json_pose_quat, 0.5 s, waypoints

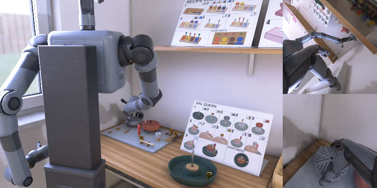R 662 -6 56, 13 35 -93, 95 -31 2, 96, tips 15 -14 121, 30 115 118, 6 119 120, -18 111 117. L 91 266 114, 88 34 32, -28 93 -22, 96, tips 17 13 122, 29 -106 123, 6 -107 125, -18 -107 121. Base. Camera -848 -456 614, 94 24 -23, 25 -97 0
{"right": {"position": [0.662, -0.006, 0.056], "rotation": [0.105, -0.792, -0.579, -0.161], "gripper": 0.096, "thumb": [0.015, -0.014, 0.121], "index": [0.030, 0.115, 0.118], "middle": [0.006, 0.119, 0.120], "ring": [-0.018, 0.111, 0.117]}, "left": {"position": [0.091, 0.266, 0.114], "rotation": [0.811, -0.172, 0.557, 0.054], "gripper": 0.096, "thumb": [0.017, 0.013, 0.122], "index": [0.029, -0.106, 0.123], "middle": [0.006, -0.107, 0.125], "ring": [-0.018, -0.107, 0.121]}, "base": [0.000, 0.000, 0.000]}

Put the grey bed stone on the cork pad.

{"right": {"position": [0.662, -0.006, 0.055], "rotation": [0.107, -0.793, -0.579, -0.161], "thumb": [0.007, 0.025, 0.125], "index": [0.029, 0.106, 0.122], "middle": [0.006, 0.104, 0.123], "ring": [-0.017, 0.098, 0.121]}, "left": {"index": [0.029, -0.106, 0.124]}, "base": [0.000, 0.000, 0.001]}
